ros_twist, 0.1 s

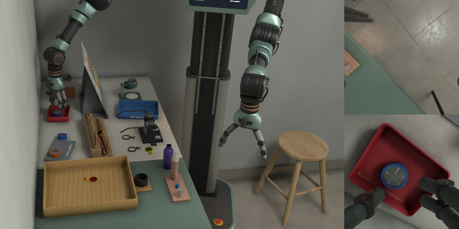R 150 -673 63, 1 -2 -100, 64 77 -1, 39, tips 0 -28 145, 12 28 146, -12 29 147. L 635 102 236, 0 0 -100, 44 90 0, 126, tips 0 75 145, 12 -74 147, -12 -74 147. Base. Camera 1893 -100 1065, -87 -3 -50, -6 100 6

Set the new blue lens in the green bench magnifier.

right_twist: {linear: {x: 0.199, y: 0.089, z: 0.016}, angular: {x: -0.14, y: -0.14, z: 1.06}}
right_gripper: {position: 0.043}
right_thumb: {thumb_x: 0.000, thumb_y: 0.000, thumb_z: 0.000}
right_index: {index_x: 0.000, index_y: 0.000, index_z: 0.000}
right_middle: {middle_x: 0.000, middle_y: 0.000, middle_z: 0.000}
left_twist: {linear: {x: 0.000, y: 0.000, z: 0.000}, angular: {x: 0.00, y: 0.00, z: 0.00}}
left_gripper: {position: 0.126}
left_thumb: {thumb_x: 0.000, thumb_y: 0.000, thumb_z: 0.000}
left_index: {index_x: 0.000, index_y: 0.000, index_z: 0.000}
left_middle: {middle_x: 0.000, middle_y: 0.000, middle_z: 0.000}
cmd_vel: {linear: {x: 0.000, y: 0.000}, angular: {z: 0.00}}
